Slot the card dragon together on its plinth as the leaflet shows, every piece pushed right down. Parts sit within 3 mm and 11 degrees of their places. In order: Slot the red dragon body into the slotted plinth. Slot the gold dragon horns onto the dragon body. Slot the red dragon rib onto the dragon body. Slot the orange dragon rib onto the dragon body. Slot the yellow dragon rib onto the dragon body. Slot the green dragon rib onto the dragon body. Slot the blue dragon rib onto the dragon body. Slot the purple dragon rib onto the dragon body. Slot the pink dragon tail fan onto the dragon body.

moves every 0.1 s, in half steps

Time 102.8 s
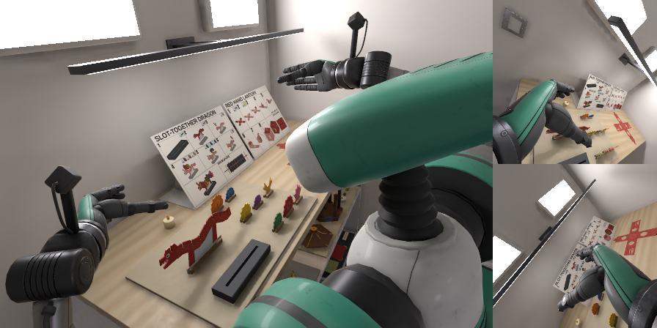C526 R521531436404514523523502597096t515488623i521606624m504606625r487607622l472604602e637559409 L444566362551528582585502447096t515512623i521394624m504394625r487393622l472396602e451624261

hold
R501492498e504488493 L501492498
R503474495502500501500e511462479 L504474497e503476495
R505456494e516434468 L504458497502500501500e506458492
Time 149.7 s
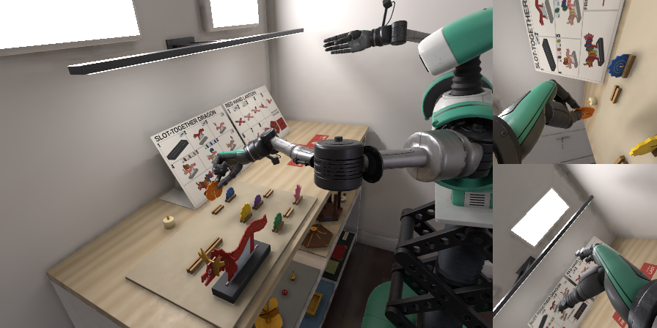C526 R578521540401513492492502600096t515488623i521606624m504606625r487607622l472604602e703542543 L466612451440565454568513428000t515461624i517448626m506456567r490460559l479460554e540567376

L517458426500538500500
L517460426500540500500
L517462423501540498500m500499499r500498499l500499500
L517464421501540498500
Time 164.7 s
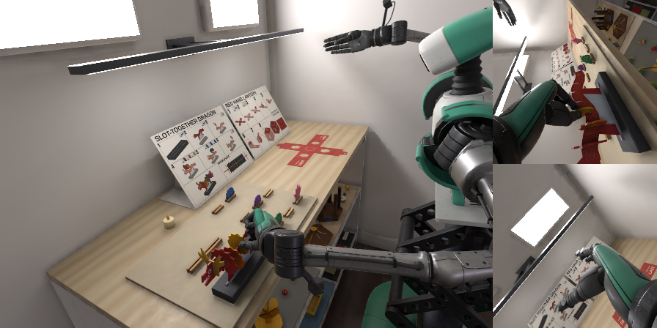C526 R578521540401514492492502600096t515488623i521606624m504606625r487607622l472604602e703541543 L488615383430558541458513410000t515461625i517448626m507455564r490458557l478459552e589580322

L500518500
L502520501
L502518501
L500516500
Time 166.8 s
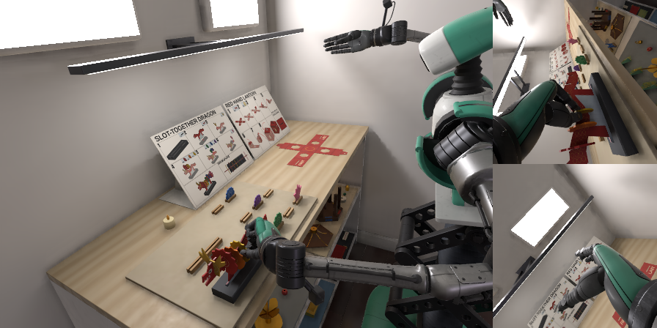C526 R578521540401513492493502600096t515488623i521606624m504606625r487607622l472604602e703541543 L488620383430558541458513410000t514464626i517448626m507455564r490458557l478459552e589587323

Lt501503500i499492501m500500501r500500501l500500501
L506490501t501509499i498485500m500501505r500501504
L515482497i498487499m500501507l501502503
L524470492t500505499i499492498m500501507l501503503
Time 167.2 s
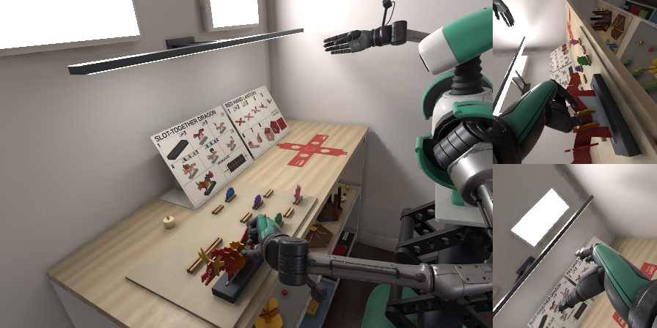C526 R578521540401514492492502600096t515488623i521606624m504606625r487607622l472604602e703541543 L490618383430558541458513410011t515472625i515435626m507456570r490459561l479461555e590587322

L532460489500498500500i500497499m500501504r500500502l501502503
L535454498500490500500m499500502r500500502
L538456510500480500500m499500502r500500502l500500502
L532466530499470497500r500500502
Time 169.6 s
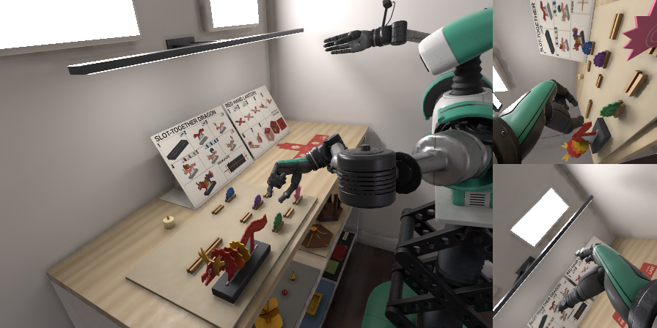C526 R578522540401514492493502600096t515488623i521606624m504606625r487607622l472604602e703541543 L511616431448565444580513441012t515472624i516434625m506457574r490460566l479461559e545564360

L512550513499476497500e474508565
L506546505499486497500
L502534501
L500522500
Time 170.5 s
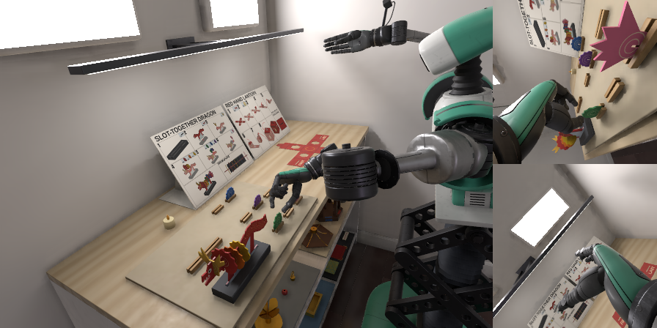C526 R578521540401513492492502600096t515488623i521606624m504606625r487607622l472604602e703541543 L512626432454565440585512448011t515472624i516434625m506457574r490460566l479461559e541567369

L503530499
L503538499t500495500i500505500
L500534500t500495500i500505500
L498524499i500505500
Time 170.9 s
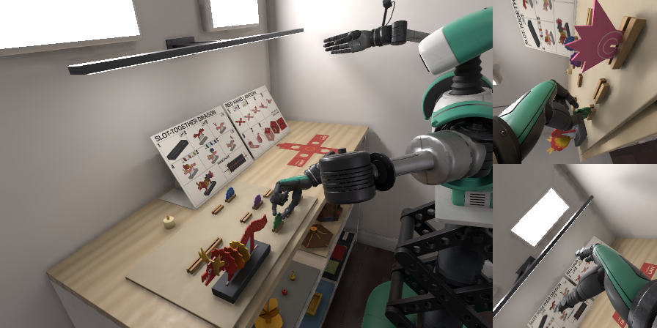C526 R578522540401514492492502600096t515488623i521606624m504606625r487607622l472604602e703541543 L512633432454565440585511448002t515465625i516440626m506457574r490460566l479461559e541570371

L500514500502502501500t500495500i501505500
Lt500495500i501505500
Lt500495500i501505500
Lt499500500i500505500
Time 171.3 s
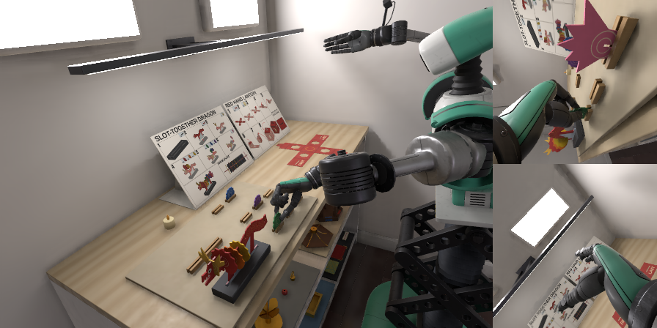C526 R578521540401513492492502600096t515488623i521606624m504606625r487607622l472604602e703541543 L512634432453566441584512447000t515461625i517445626m506457574r490460566l479461559e541571371

L500498500t500497499i500503499
L500492500t501492497i501506497m500500498r500500498l500500498
L500482500i501506497m500500497r500500497l501500497
L500468500t501488497i501506498m500500497e502482496
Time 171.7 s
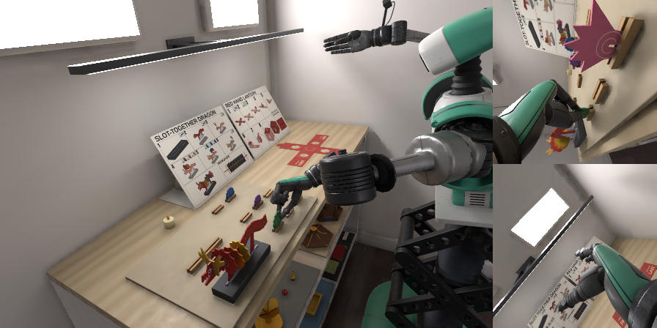C526 R578522540401514492492502600096t515488623i521606624m504606625r487607622l472604602e703541543 L512632432453566441584512447000t515462625i517449625m506457572r490460564l479461557e541571370

L500456500m500500497r500500497l501499498
L501446498500508500500m500500497r500500497l500500498
L501440498500518500500m500500497l500500498
L496440500500530500500m500500497r500500497l500500498
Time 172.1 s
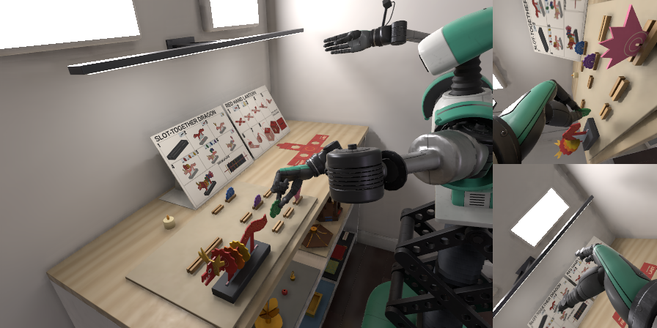C526 R578522540401513492492502600096t515488623i521606624m504606625r487607622l472604602e703542543 L512621432449566445580512441000t515462625i517449625m506456568r491460561l479461554e543566366

L490440502500536500500
L487442504500538500500m500500497l500499498
L484442505500538500500m500499498r499499499e539488432
L479444505500538500500
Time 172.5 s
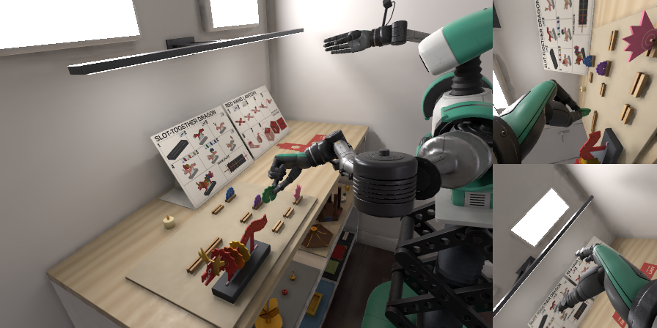C526 R578522540401513492492502600096t515488623i521606624m504606625r487607622l472604602e703542543 L509610434436565460561512422000t515462625i517449625m506456565r490460559l479460552e550564352

L475446501502538501500
L470452489503540499500r500499499l500499500
L466460474501540498500
L464472460501540498500
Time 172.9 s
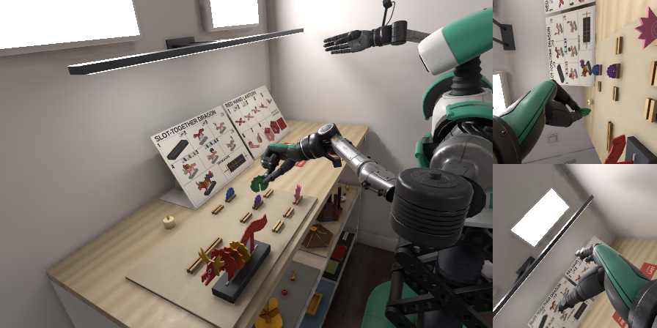C526 R578521540401513492492502600096t515488623i521606624m504606625r487607622l472604602e703542543 L504601433429566477541513410000t515462625i517449625m506456565r490459558l478459552e560567338

L465484451500538500500
L468496443502538501500
L474500440501540498500
L482502435501540498500
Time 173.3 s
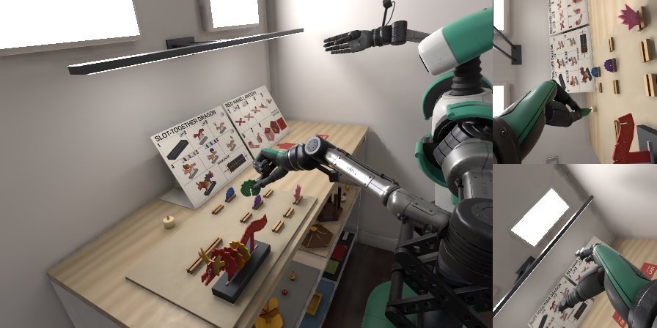C526 R578521540401513492492502600096t515488623i521606624m504606625r487607622l472604602e703542543 L497599422425566500512513402000t515462625i517449625m506456565r490459558l478459552e575576327

L487502433500540500500
L491502433502538501500
L492500436503540499500
L494500436501540498500e526524493
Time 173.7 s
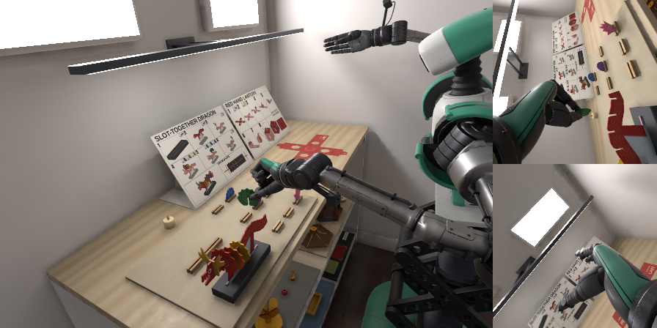C526 R578521540401513492492502600096t515488623i521606624m504606625r487607622l472604602e703542543 L495599409427565520486515402000t515462625i517449625m506456565r490459558l478459552e587580322

L494500436500542500500e508526502
L493500438500542500500
L489502438501540498500t503488496i501505498r500499499
L485506441499536497500
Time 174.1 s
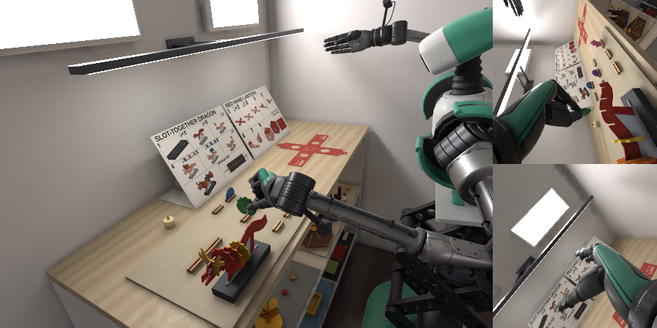C526 R578521540401513492492502600096t515488623i521606624m504606625r487607622l472604602e703541543 L493599397434564539461516409000t515462625i517449625m506456565r490458557l478459552e588584323

L481512445498530499500
L484516461498518499500
L489520477
L497518492
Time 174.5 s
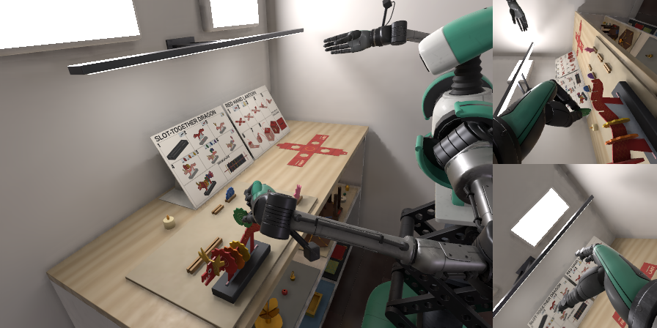C526 R578521540401514492492502600096t515488623i521606624m504606625r487607622l472604602e703541543 L491602390439565546452516414000t515462625i517449625m506456565r490458557l478459552e584583324

L499512497
L500506500
hold
hold
L502500501
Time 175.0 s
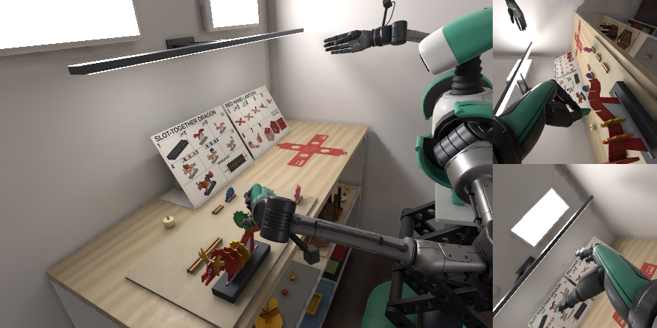C526 R578521540401514492492502600096t515488623i521606624m504606625r487607622l472604602e703541543 L491603390439565546452515414000t515462625i517449625m506456565r490458557l478459552e584583324

hold
hold
hold
L504504502500490504500
L505510503499482506500
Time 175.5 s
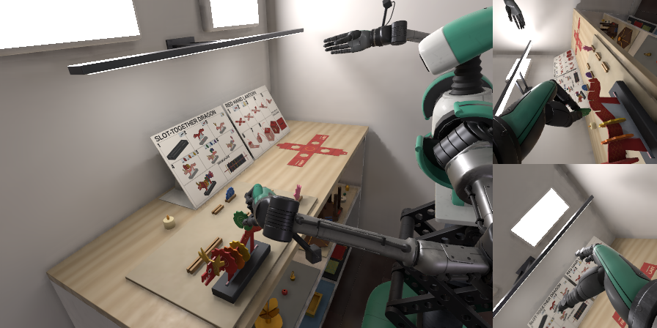C526 R578522540401514492492502600096t515488623i521606624m504606625r487607622l472604602e703541543 L491604390436564543455514412000t515462625i517449625m506456565r490458557l478459552e585583324

L506516501499484506500
L504518500
L502522501
L500524500
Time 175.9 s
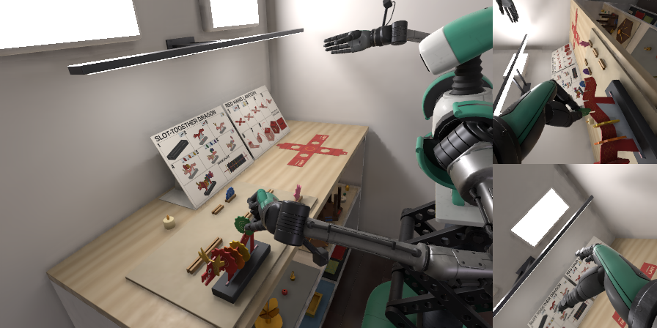C526 R578521540401514492493502600096t515488623i521606624m504606625r487607622l472604602e703541543 L491608390433563539459513410000t515462625i517449625m506456565r490458557l478459552e589585322

L498526499
L500526500e502508501
L500524500e502508501
L500522500e502508501
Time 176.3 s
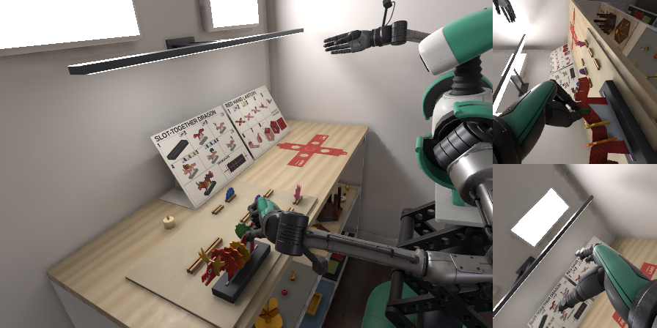C526 R578522540401514492492502600096t515488623i521606624m504606625r487607622l472604602e703541543 L491613390433563539459513410000t515462625i517449625m506456565r490458557l478459552e589586323

L500520500
L500518500
L500516500
L500512500
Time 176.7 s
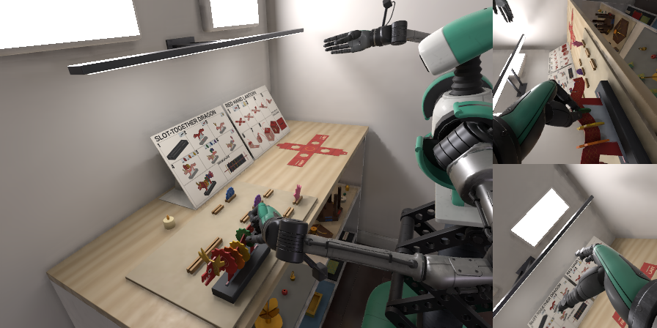C526 R578521540401513492492502600096t515488623i521606624m504606625r487607622l472604602e703541543 L491617390433563539459513410000t515462625i517449625m506456565r490458557l478459552e589587323

L500506500
hold
hold
Lt501494498i500502499
L500498500t501500500i500499500
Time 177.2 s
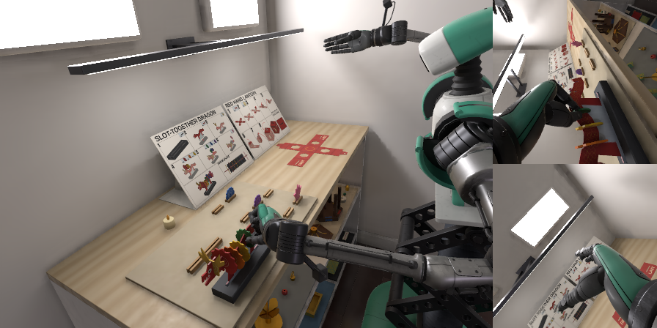C526 R578521540401513492493502600096t515488623i521606624m504606625r487607622l472604602e703541543 L491617390433563539459513410000t515462625i517449625m506456565r490458557l478459552e589587323

Lt500501500
Lt500501500i500498501
L502498501t500501500i499497501
L502496501t500501499i499495501
